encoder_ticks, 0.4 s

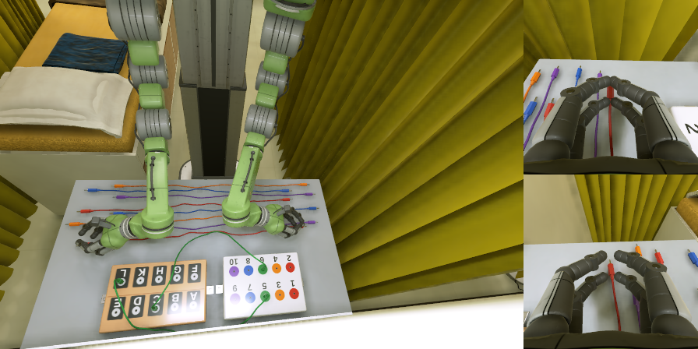R joints -7 0 52 38 81 118 -36, 538 -362 62, 0 -86 -50, -100 0 0, 9, tips 18 -12 147, 18 13 147, -18 12 146, -18 -13 146. L joints -17 -4 66 23 77 127 -33, 521 282 69, 1 86 -50, 100 -1 0, 0, tips 18 4 146, 18 -6 146, -18 -8 147, -18 8 147. Torso joints 746. Base. Camera 795 4 851, -51 19 -84, 10 98 16
1972,2047,2639,2479,2967,3387,1644,9,18,-12,147,18,13,147,-18,12,146,-18,-13,146,1855,2008,2796,2313,2923,3495,1675,0,18,4,146,18,-6,146,-18,-8,147,-18,8,147,746,0,0,2048

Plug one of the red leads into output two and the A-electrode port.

1982,1994,2615,2527,3025,3272,1685,9,18,-12,147,18,13,147,-18,12,146,-18,-13,146,1856,2009,2794,2313,2923,3494,1675,0,18,-14,136,18,21,130,-18,21,130,-18,-22,129,746,0,0,2048
